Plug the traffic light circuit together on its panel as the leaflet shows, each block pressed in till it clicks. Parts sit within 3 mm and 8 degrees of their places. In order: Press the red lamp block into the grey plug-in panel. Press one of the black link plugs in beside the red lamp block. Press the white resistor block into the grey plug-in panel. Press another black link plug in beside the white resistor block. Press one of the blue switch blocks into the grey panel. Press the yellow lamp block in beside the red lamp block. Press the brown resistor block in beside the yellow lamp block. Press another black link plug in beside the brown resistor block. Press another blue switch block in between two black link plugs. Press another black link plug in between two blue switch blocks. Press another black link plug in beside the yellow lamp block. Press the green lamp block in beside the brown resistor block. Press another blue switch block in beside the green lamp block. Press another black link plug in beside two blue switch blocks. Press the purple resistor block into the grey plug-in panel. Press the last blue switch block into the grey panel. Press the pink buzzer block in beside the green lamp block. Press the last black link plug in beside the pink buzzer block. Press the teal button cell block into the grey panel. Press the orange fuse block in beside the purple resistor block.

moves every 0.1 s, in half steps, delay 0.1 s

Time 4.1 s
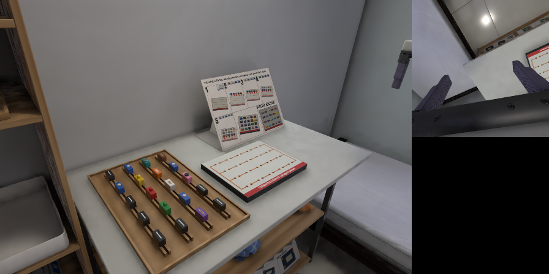C527 R655550442500600500409500459110e734523411

hold
B501501500
B502504501
B504508503
B507513505
B510517506
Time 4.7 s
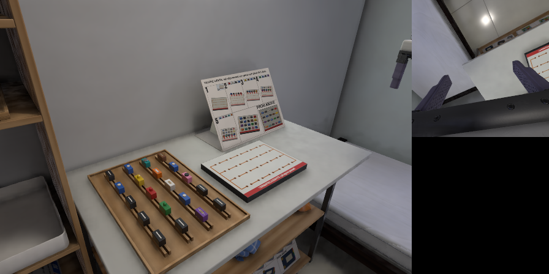C527 R653550442500600500409500459110e732523411

B512521507
B514524508
B516528510
B518532511
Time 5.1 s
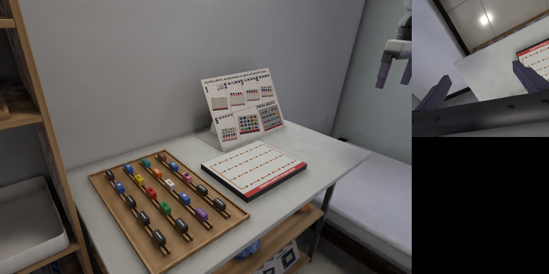C527 R640550442500600500410500457110e720523412

B519535512
B521538513
B522540514
B523542515
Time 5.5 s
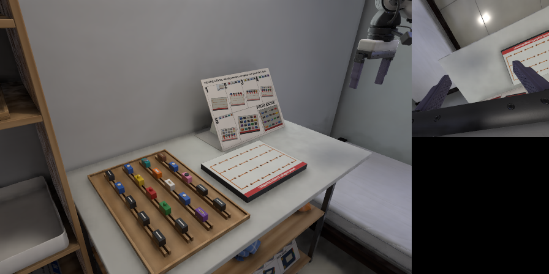C527 R619550441500600500411500454110e700523414

B524544515
B525545515
B526546516
B526547516
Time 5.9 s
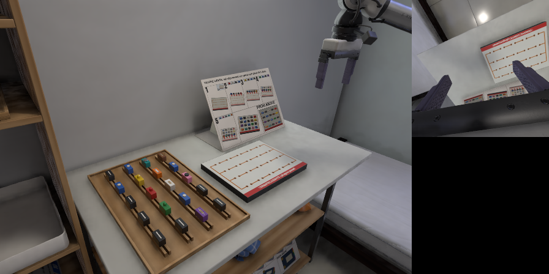C527 R592550439500600500413500450110e674523415

B527548516
B526547516
B526546517
B525546516
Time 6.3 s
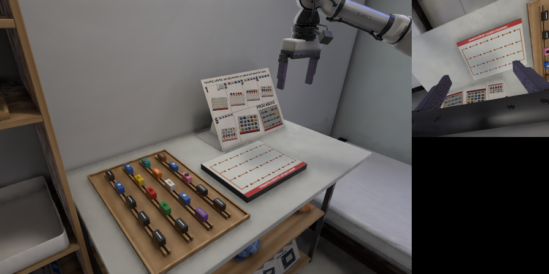C527 R563550435500600500416500446110e646523415

B525545515
B524543514
B522540514
B521538513
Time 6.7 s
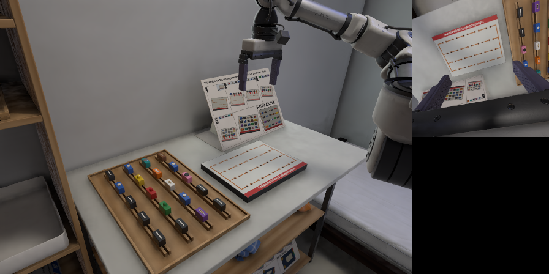C527 R538550431500600500418500443110e619523414

B519535513
B518532512
B516529510
B515526508
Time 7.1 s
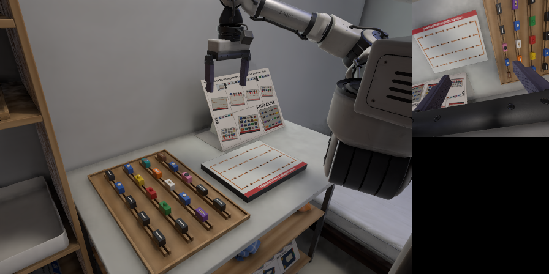C527 R513550425500600500421500439110e598523412

B512522507
B510517506
B508513505
B506509504
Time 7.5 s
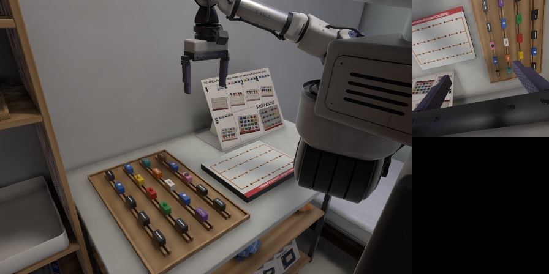C527 R500550422500600500422500438110e584523411

B503505502
hold
hold
hold
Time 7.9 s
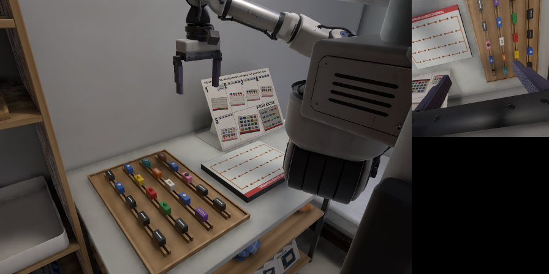C527 R496550421500600500422500437110e581523411

hold
hold
hold
R492510494500500500460e501488496
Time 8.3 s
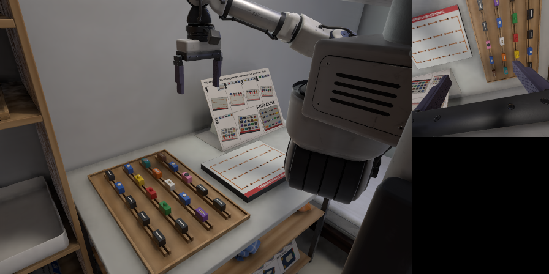C527 R496550421500600500422500437110e581523411

R480526487500500500460e498476492
R465550478499500498460e486488502
R455570471498500499500e471510514
R449584464495500497460
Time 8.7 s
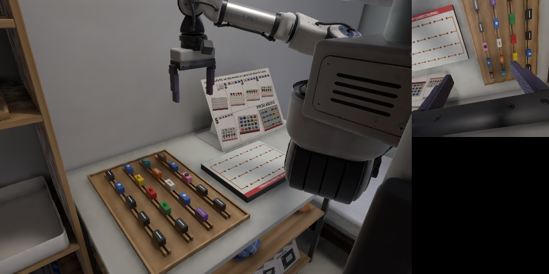C527 R491557418501600500422501437094e579520410

R448590462492500494460
R448590462492498494460
R448590462490498494473
R448592462490500494500
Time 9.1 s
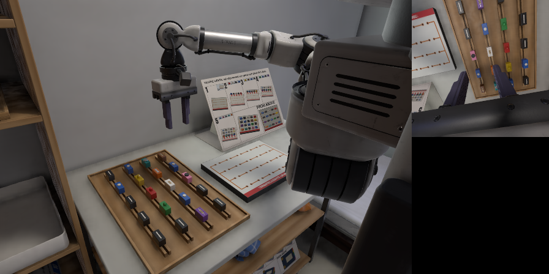C527 R481575410505600495423501437037e569526415

R451592464492500494500
R451592464492500494500
R451592466492500494500
R454594469492498494500
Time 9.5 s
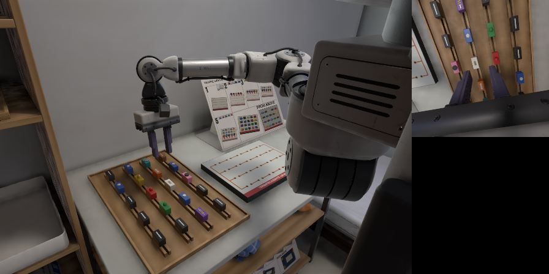C527 R470594403510599488423500437031e557535420

R461592471495498495500
R473576478
R484556488
R493530496
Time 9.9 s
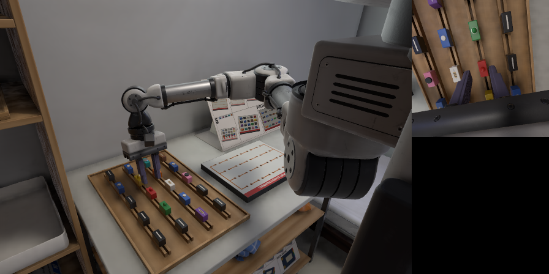C527 R464610398513598485423501436031e545545421

hold
R500500500
hold
hold
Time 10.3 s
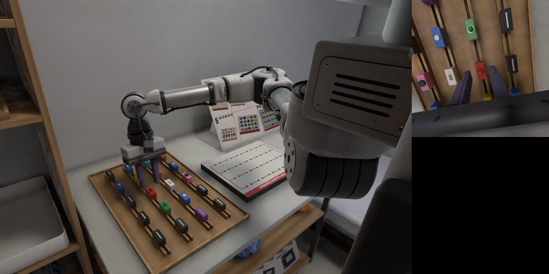C527 R463614397513598485423501436031e544547421

hold
R499516502
R499532504
R499540504
R499536502
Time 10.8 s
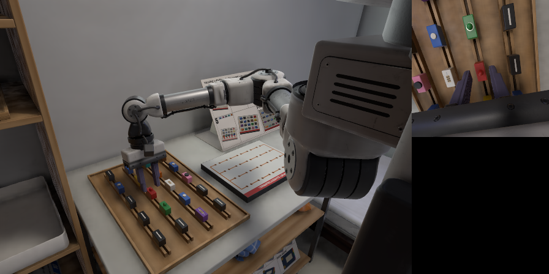C527 R463618398513598485423501436031e544548421

R498526501
R500514500
R500506500
hold
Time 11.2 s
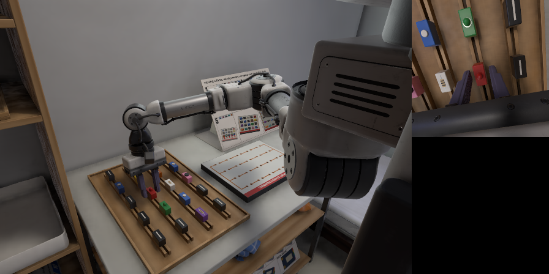C527 R462623398513598485423501436031e543551421

hold
R500500500498500501468
hold
hold
hold
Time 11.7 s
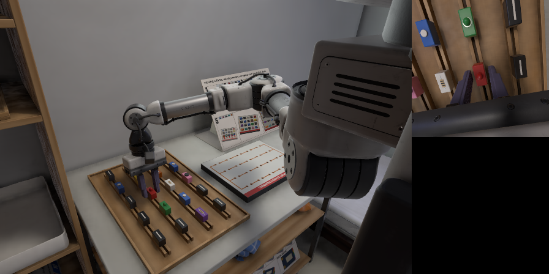C527 R462623398513598484423500436022e544551421

hold
hold
R500496500
R500478500
R502454501500502500500
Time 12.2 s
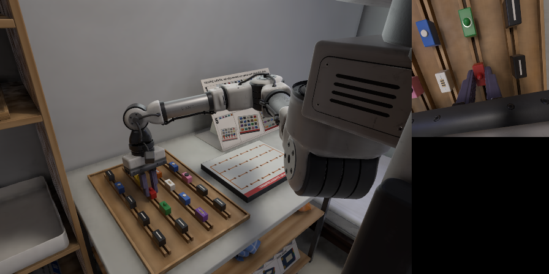C527 R462622398513598484423500436017e544551421

R511432509500504500500
R524424520500510500500
R545438537500518500500
R561460550500528500500
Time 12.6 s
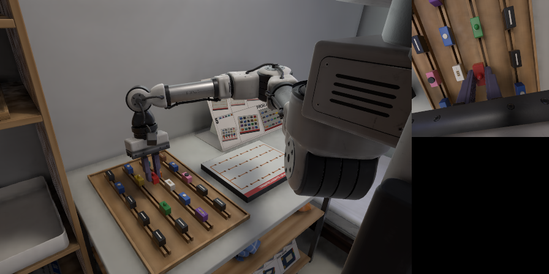C527 R466609401512598484420500440017e547545421

R570478558500534500500
R572486559499538498500
R572490559499538498500
R573490561500538500500
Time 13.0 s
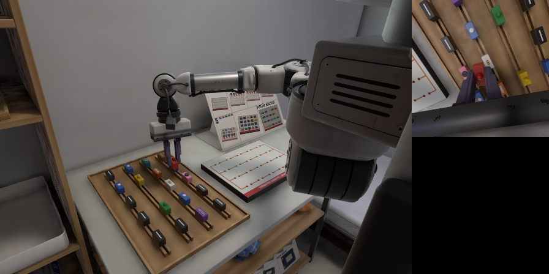C527 R480604413508598482408500461017e564541419

R573490561500538500500
R573492561500538500500
R573494561499538498500
R573494563499538498500
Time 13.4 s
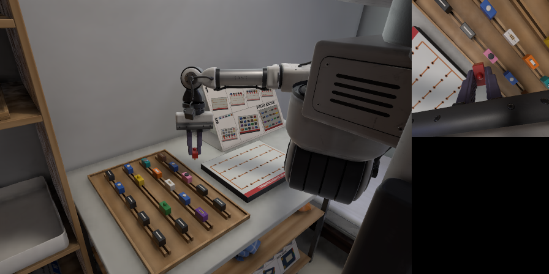C527 R495602425502598480401500488017e580540415

R573496561500538500500
R573496561502538499500
R573498561502538499500
R573500563500538500500
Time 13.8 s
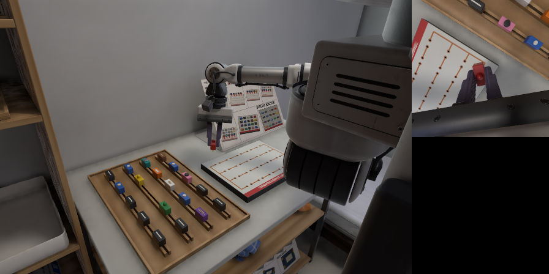C527 R510601438497598480401500515017e592540409

R573502563500538500500
R573502563499538498500
R573504561499538498500
R573506561502538499500
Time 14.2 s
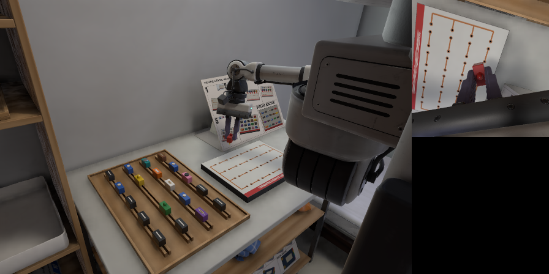C527 R523601449492598481408500538017e599540404

R573506563502538499500
R575506563502538499500
R575508563500538500500
R575512563500536500500
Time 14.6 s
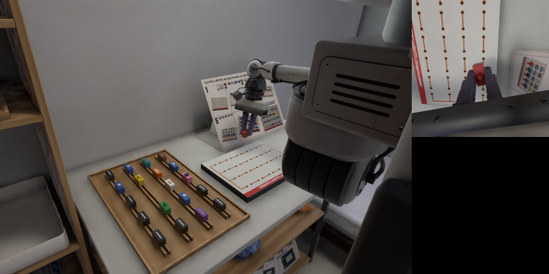C527 R540603464487598485424500564017e603541401

R567526556500528500500
R556542547501520498500
R536556532
R517556516
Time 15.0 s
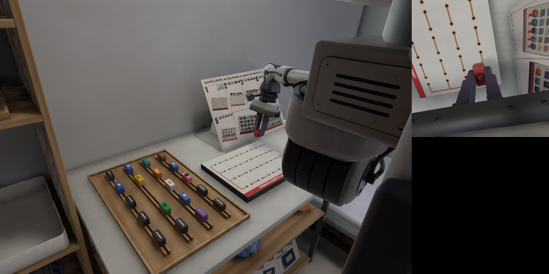C527 R553609475485598487437500578017e604545401

R505538505500500500500
R502514499
R500502500
hold
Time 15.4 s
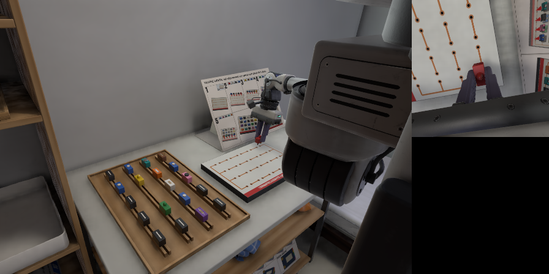C527 R554615476485598487437500578017e603549402

hold
R499504502
R497506505500502500500
R497510505
R499510502
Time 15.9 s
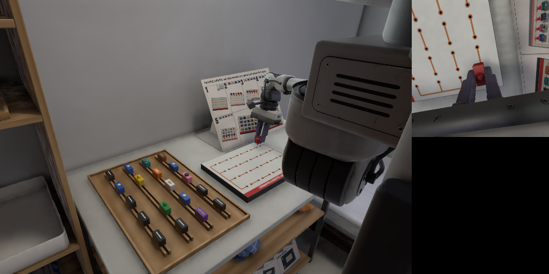C527 R554616476485598487437500578017e603549402

R500512500
R499512498
R499512498
R500512500
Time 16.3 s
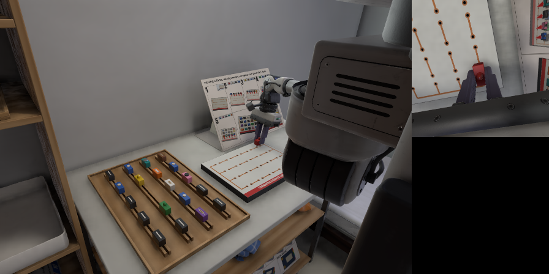C527 R554618476485598487438500578017e602551403

R500512500
R500512500
R500510500
R500510500
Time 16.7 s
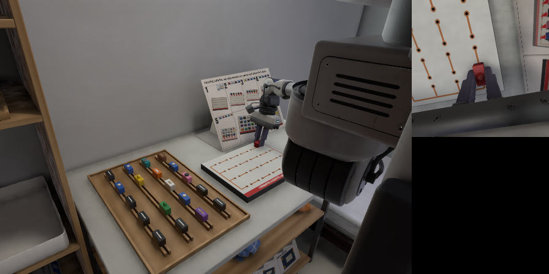C527 R554621476485598487438500578017e602552403

hold
R500508500
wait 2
R500502500500500500500
hold
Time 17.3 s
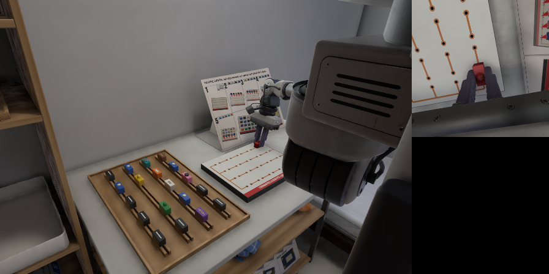C527 R554621477484598488438500578017e602552403

hold
hold
R500500500
hold
hold
hold
R500500500500500500515
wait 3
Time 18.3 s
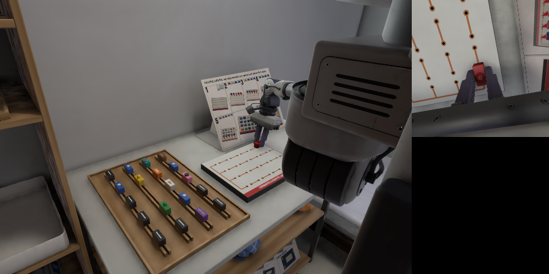C527 R554621477484598488438500578026e602552403

R500498500
R500478500
R499454496
R489436482499494498500
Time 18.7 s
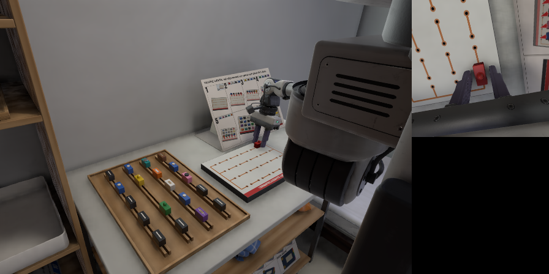C527 R554620476484598488438500578032e603551402

R476434465499486498500
R465450454500474500500
R461472446500466500500
R458488443498462501500
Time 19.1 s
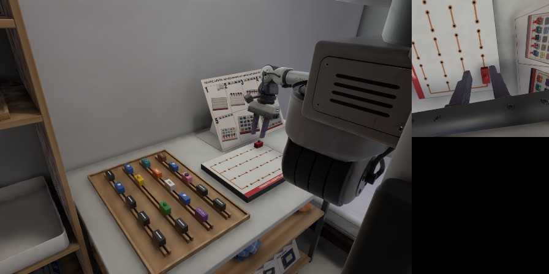C527 R550607470486598487430500572032e605544401

R458492443498460501500
R458496443498460501500
R458496443500460500500
R458498443500462500500
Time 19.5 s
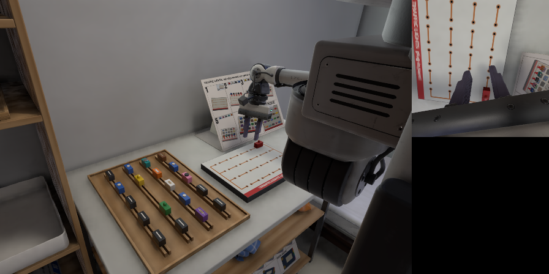C527 R541606459491598483413500550032e606543400

R458498443498462501500
R458500443498460501500
R458500443501460502500
R460500443501460502500
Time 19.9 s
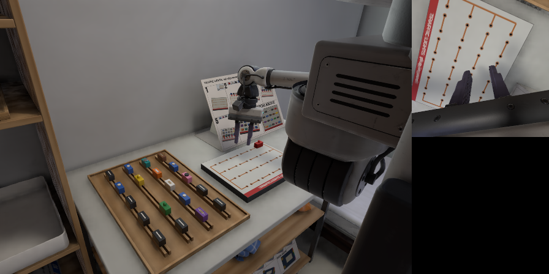C527 R532605447496598481403500524032e605542400

R460500443498462501500
R458502445498462501500
R458504445500460500500
R458506445500460500500
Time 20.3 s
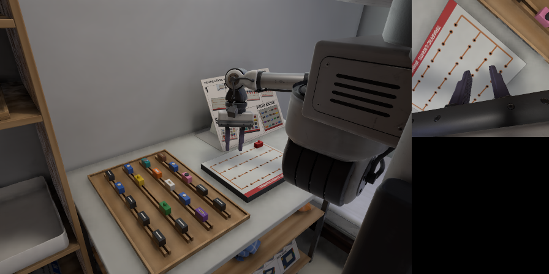C527 R524606435501598480400500496032e603542402

R458506445500460500500
R458508445498462501500
R458508443498462501500
R458510445500460500500
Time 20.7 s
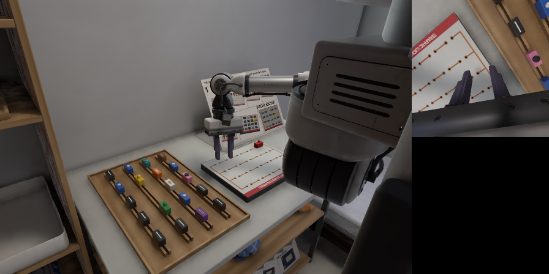C527 R515607424506598481405500468032e598542406

R458510445500460500500
R454516438500464500500
R448522431500470500500
R455530442500482500500
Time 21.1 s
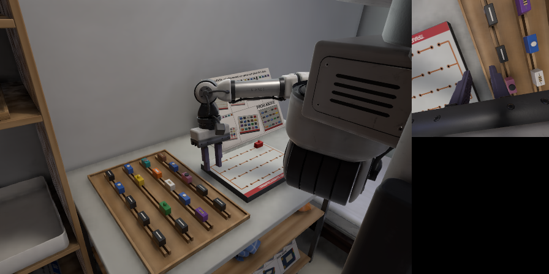C527 R507609412511598484418500443032e590543410

R471536462
R487526481
hold
hold
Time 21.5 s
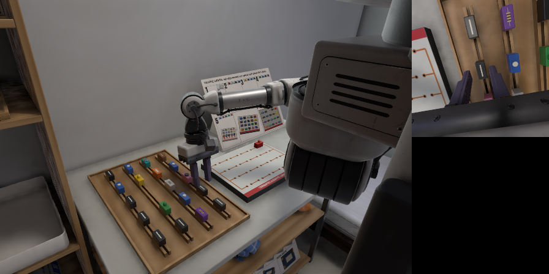C527 R500616403513598485423501437032e582547414

hold
R501516502
R501530502
R501534502
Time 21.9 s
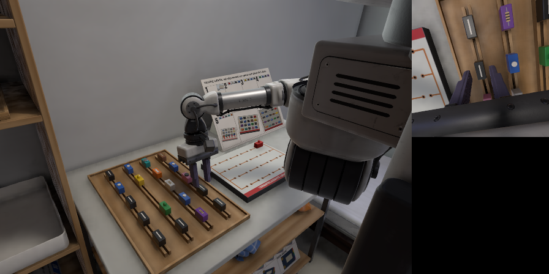C527 R500617403513598485422500437032e582547414

R500528500
R500518500
R500510500
hold
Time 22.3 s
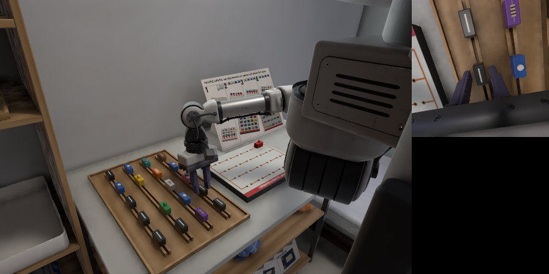C527 R500623403513598485422500437032e582550414

hold
hold
R500500500500500500468
hold
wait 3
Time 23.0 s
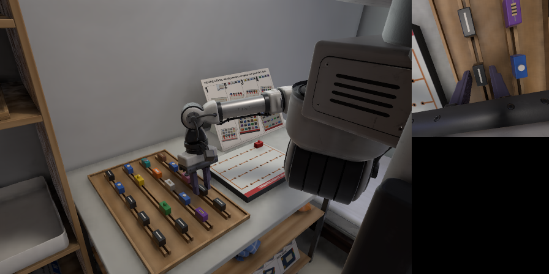C527 R500623403513598485422500437032e582550414

hold
hold
hold
R500488500
R500468500
